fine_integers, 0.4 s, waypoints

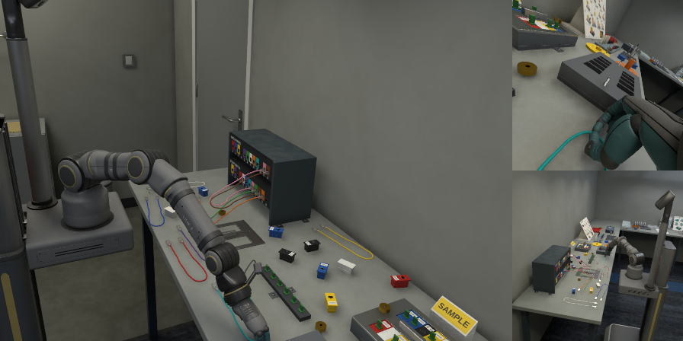R 366 -571 0, 26 -1 -97, -1 -100 0, 0, tips 15 31 90, 16 43 92, 6 38 52. Base. Camera -6 -1192 706, 44 82 -36, 89 -45 5
36643,-57137,-14,31110,-197,4105,0,1486,3092,9045,1590,4266,9222,575,3811,5250,0,0,0

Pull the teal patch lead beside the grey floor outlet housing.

36647,-57113,12,31110,-197,4100,1088,1435,2344,9062,1451,5590,9121,478,3669,6291,-4,-4,0
